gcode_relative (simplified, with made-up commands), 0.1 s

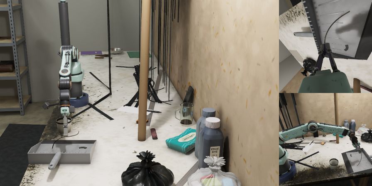R 31 -634 97, 2 -47 -88, -4 88 -47, 0. Camera 228 -1937 686, 8 95 -31, 100 -8 0

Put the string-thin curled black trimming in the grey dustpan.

G91 G1 X-0.9 Y-0.7 Z-13.3 A0.0 B0.0 C0.0 S0.0
